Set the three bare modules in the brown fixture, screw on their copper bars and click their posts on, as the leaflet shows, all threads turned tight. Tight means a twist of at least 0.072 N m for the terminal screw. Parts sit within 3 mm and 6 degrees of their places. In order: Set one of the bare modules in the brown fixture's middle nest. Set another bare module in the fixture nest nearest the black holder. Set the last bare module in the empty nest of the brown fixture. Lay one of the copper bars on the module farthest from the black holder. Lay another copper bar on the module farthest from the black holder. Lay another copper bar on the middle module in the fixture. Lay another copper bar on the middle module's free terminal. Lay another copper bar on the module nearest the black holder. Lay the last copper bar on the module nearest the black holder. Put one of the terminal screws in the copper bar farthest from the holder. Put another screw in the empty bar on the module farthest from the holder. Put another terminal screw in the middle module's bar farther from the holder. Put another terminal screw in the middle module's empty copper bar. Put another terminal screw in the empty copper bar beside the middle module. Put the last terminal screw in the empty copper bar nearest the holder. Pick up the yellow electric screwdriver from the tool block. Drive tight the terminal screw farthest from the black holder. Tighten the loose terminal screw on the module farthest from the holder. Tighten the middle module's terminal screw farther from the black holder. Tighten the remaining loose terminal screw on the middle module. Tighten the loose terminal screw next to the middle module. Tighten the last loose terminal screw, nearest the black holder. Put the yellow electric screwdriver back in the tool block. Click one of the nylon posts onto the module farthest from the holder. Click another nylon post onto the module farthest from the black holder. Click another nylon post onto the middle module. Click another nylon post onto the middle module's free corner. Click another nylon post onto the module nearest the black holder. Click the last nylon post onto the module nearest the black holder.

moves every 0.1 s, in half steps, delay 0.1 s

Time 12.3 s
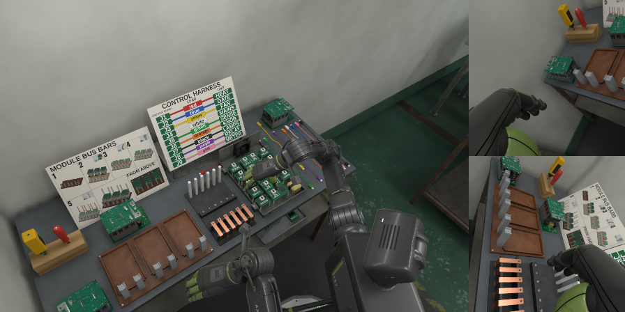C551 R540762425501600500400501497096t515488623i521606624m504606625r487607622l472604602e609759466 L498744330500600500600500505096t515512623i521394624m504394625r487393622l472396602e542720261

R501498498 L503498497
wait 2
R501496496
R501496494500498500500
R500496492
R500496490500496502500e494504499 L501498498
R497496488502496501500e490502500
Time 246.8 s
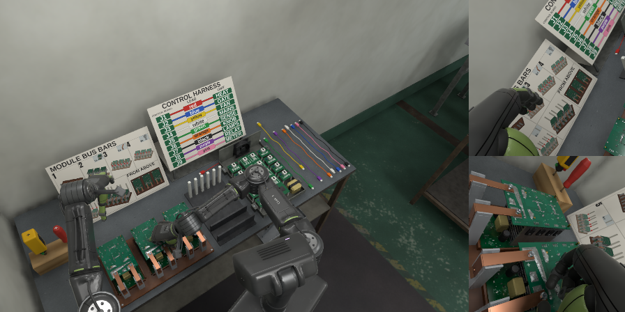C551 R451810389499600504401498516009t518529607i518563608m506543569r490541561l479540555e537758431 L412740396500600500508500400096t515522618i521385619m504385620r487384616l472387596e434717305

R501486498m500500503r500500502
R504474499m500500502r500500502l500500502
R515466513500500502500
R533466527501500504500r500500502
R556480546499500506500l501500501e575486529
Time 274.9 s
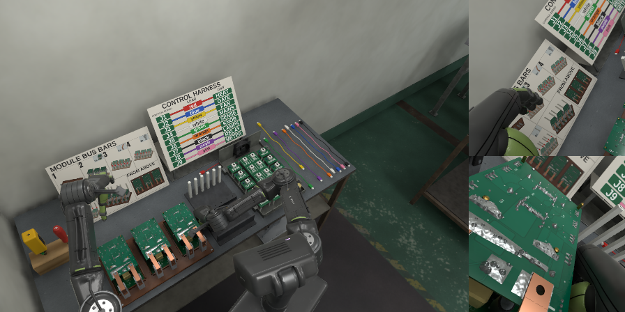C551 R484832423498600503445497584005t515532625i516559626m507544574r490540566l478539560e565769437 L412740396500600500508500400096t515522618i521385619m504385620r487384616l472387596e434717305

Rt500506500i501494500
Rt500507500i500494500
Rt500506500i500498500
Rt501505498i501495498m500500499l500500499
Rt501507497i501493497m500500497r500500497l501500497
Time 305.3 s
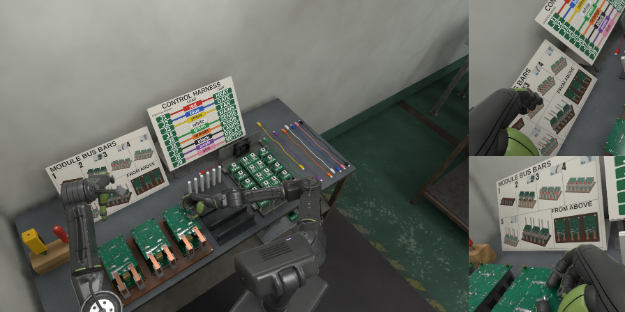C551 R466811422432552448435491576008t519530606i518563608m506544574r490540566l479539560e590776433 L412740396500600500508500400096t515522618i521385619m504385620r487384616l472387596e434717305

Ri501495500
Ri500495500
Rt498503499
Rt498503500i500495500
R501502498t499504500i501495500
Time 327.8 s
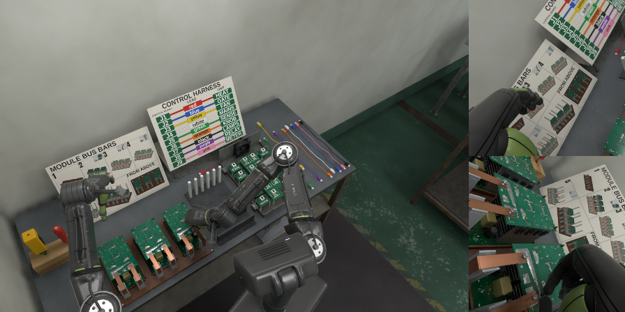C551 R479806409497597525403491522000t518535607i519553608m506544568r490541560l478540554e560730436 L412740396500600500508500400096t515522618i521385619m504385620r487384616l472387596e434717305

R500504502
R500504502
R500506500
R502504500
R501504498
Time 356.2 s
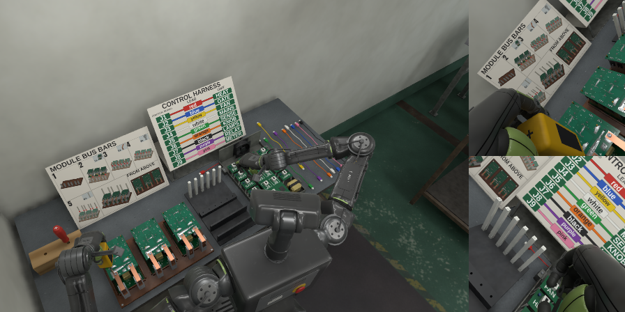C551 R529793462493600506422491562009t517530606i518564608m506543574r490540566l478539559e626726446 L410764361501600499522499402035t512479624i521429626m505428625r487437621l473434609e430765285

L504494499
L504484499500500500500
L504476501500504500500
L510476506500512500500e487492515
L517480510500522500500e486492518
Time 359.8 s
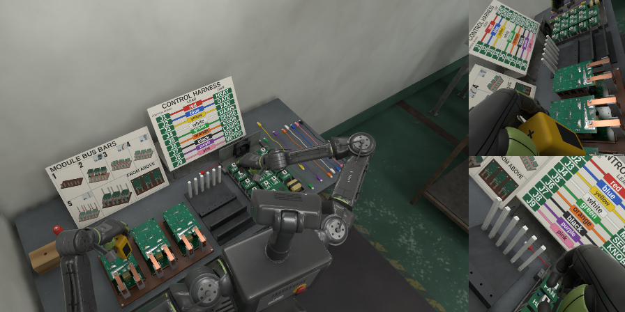C551 R529793462493600506422491562009t517530606i518564608m506543574r490540566l478539559e626726446 L423764369502600499457500410035t514479624i522429626m504429625r487437621l473434609e424758291

hold
hold
L502510500
hold
hold
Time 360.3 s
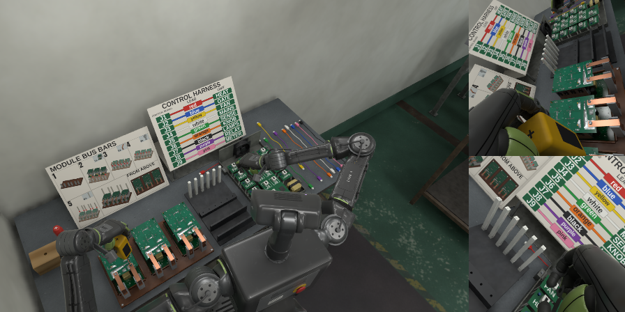C551 R529793462493600506422491562009t517530606i518564608m506543574r490540566l478539559e626726446 L423764369502600499457500410035t514479624i522429626m504429625r487437621l473434609e424758291

hold
Lt506458483i498525492
hold
hold
L500510498
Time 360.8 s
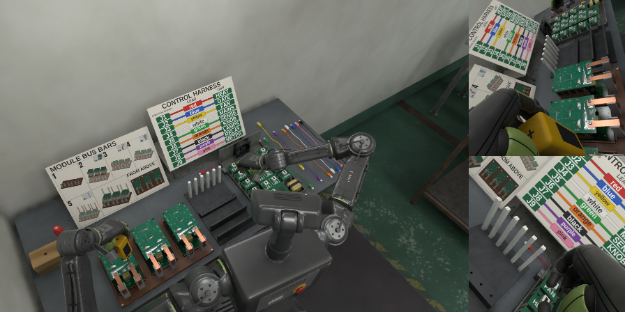C551 R529793462493600506422491562009t517530606i518564608m506543574r490540566l478539559e626726446 L423764369502600499457500410035t515479624i521429626m504429625r487437621l473434609e424758291

hold
Le500510502
hold
hold
hold
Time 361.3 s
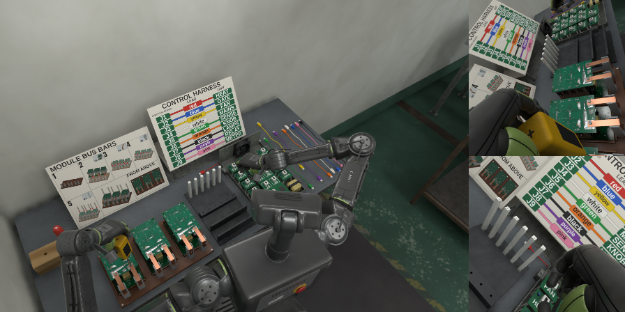C551 R529793462493600506422491562009t517530606i518564608m506543574r490540566l478539559e626726446 L423764369502600499457500410035t515479624i521429626m504429625r487437621l473434609e424759292

hold
hold
hold
L502510500
hold
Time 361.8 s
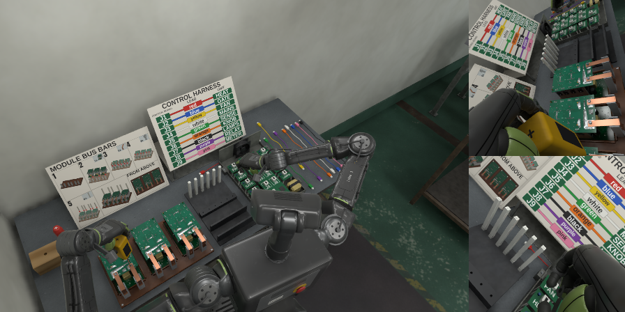C551 R529793462493600506422491562009t517530606i518564608m506543574r490540566l478539559e626726446 L423764369502600499457500410035t515479624i521429626m504429625r487437621l473434609e424759291

hold
L500510498
hold
hold
hold
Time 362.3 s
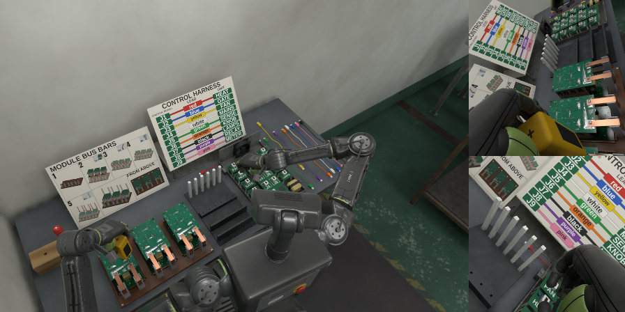C551 R529793462493600506422491562009t517530606i518564608m506543574r490540566l478539559e626726446 L423765369502600499457500410035t515479624i521429626m504429625r487437621l473434609e424759291

hold
hold
hold
Lt501458483i500527491
L502510500
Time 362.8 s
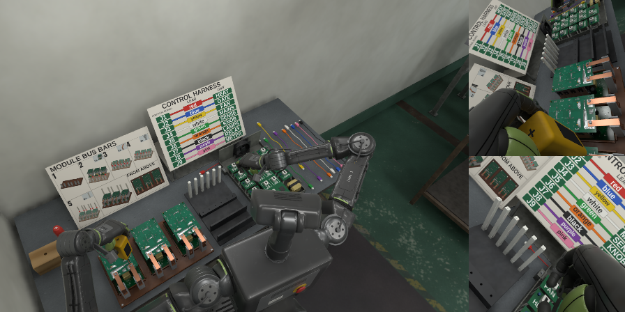C551 R529793462493600506422491562009t517530606i518564608m506543574r490540566l478539559e626726446 L423765369502600499457500410035t519479624i520428626m504430625r487437621l473434609e424759291

hold
hold
Lt497459483
Lt494458483m501512496
Lt487459483i501529490
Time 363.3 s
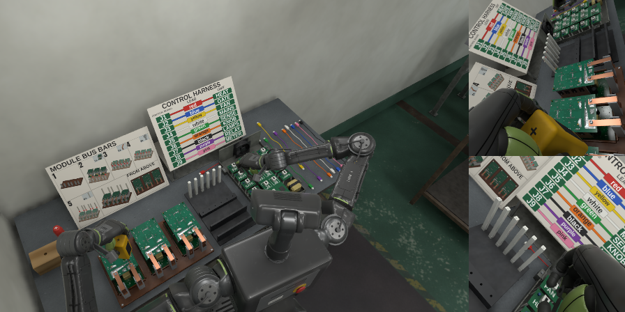C551 R529793462493600506422491562009t517530606i518564608m506543574r490540566l478539559e626726446 L422765369502600499459500409033t528479624i519428626m503434624r487437621l473434609e425759291

Lt485459483
hold
Lt484459483m501509497
Lt483458483
hold
L503508497498502500500
L501506498498498500500
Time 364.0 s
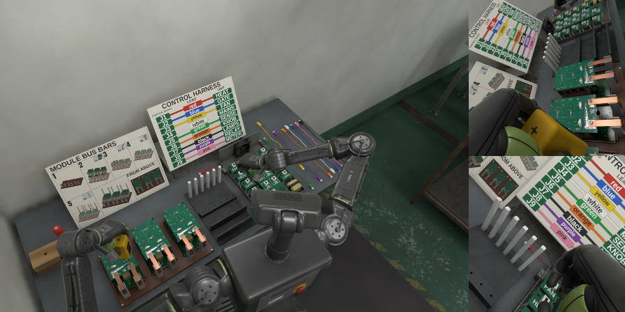C551 R529793461493600506422491562009t517530606i518564608m506543574r490540566l478539559e626726446 L422765369502600499460500409033t526479624i518428626m504433624r487437621l473434609e425760291

L501502498498490500500
L504498499498484500500
L502494500500482500500
L502492500500484500500
L502490500500488500500t488458482i501528490m502512495
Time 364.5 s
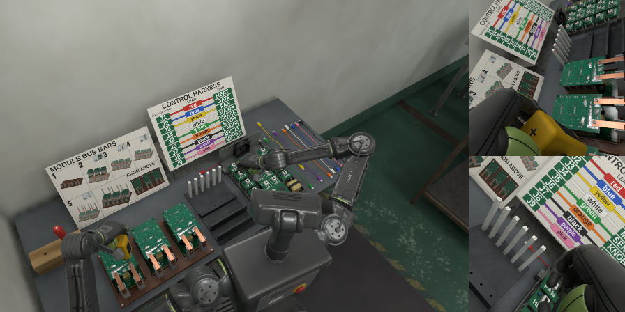C551 R529793462493600506422491562009t517530606i518564608m506543574r490540566l478539559e626726446 L423765369502600499473500404034t521479624i519428626m504431625r487437621l473434609e426761290

L502490500500492500500
L502490500500494500500
L504490499500494500500
L504490499500490500500
L504490499500486502500t491459483i501527491
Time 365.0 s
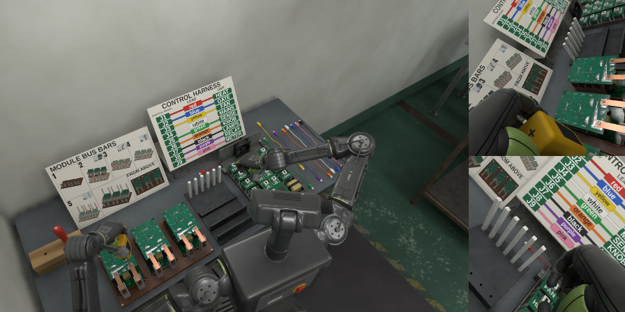C551 R529793462493600506422491562009t517530606i518564608m506543574r490540566l478539559e626726446 L422764369503600499485500401035t517479624i520428626m505429625r487436621l473434609e426762289

L504490499500484502500
L504492499500482500500
L504490499498482500500
L504490499498482500500i498525492
L504492501500482500500
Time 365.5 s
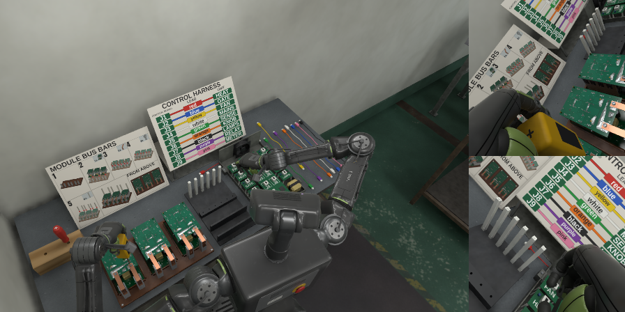C551 R529793462493600506422491562009t517530606i518564608m506543574r490540566l478539559e626726446 L423764369502600500505499400035t510478624i523428626m506427625r487436621l473434609e427762287

L504492499500482500500
L504490499500488500500t502461484m499517494
L504490499498492500500
Lt506461485m499518494
hold
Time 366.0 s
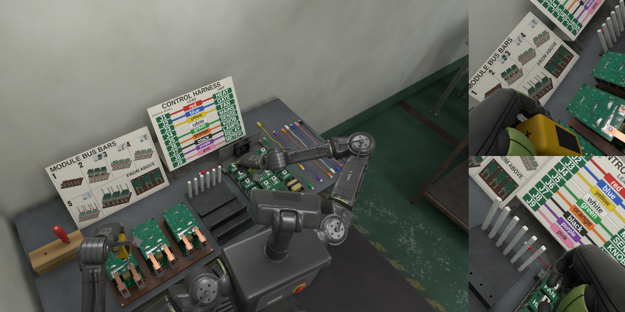C551 R529793462493600506422491562009t517530606i518564608m506543574r490540566l478539559e626726446 L423764369503600500519500402035t505478623i523429626m506426625r487436621l473434609e428762287

Lt508461485
L503492497t509461485
hold
L503492497500498502500t510460485m498518494e496504509
L504492499500496502500e496506507
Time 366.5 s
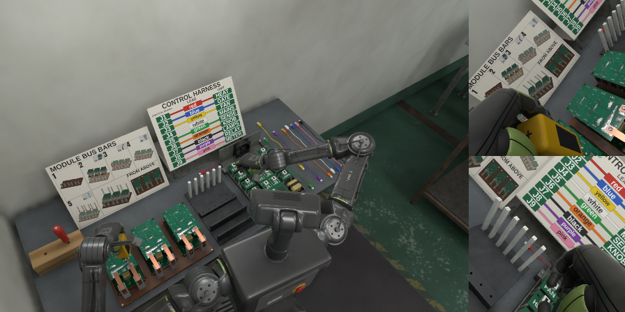C551 R529793462493600506422491562009t517530606i518564608m506543574r490540566l478539559e626726446 L423764369503600501519500402035t507478624i523429626m506426625r487436621l473434609e428763287

L504496499498492500500t511460485e498498500
L504498499498490500500e499496502
L502496500498492500500t511460484
L502496500500494500500
Lt511459484i498525492
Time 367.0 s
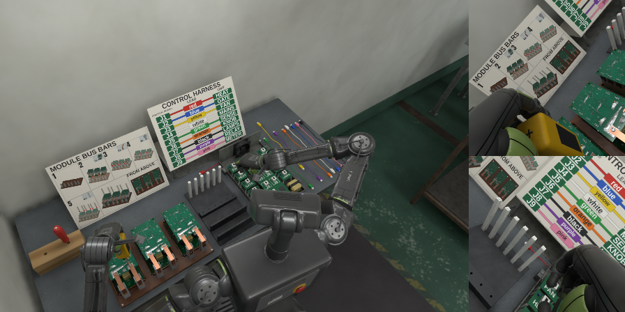C551 R529793462493600506422491562009t517530606i518564608m506543574r490540566l478539559e626726446 L423763369502600500526499403035t510479624i523429626m505427625r487436621l473434609e427763288

hold
hold
hold
hold
hold
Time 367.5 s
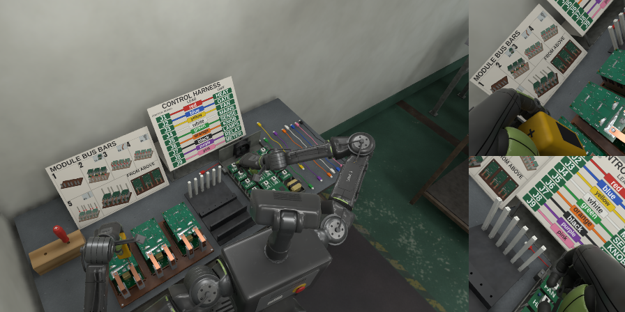C551 R529793462493600506422491562009t517530606i518564608m506543574r490540566l478539559e626726446 L423764369502600500526500404035t515479624i523429626m505428625r487436621l473434609e427763288

hold
L504486501
L507476502500504500500
L512474507500512500500
L519478512500522500500
L525484517500530500500t507458483i497526491
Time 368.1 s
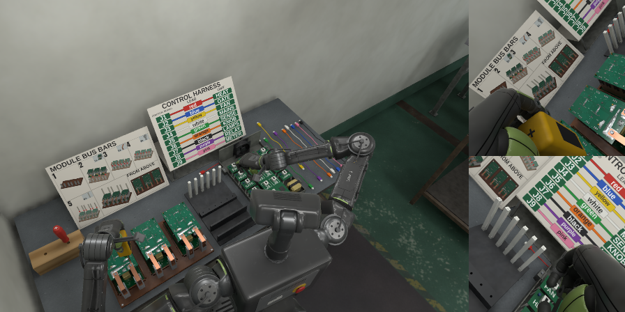C551 R529793462493600506422491562009t517530606i518564608m506543574r490540566l478539559e626726446 L425760370502600500518499402035t515479624i523429626m505428625r487436621l473434609e425760290

L527490518500534500500
L529494520500534500500
L529492520502534500500
L529490518501534498500
L529492518500536498500
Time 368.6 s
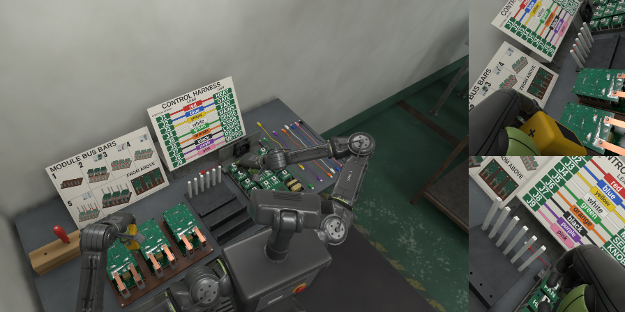C551 R529793462493600506422491562009t517530606i518564608m506543574r490540566l478539559e626726446 L432758376503600500486500401035t518479625i519428626m504430625r487436621l473434609e423755294

L529492518500534500500t502458483i501527491m501514495
L527492518500532500500
L522494515500528500500
L517498510500520500500
L512502505502512500500
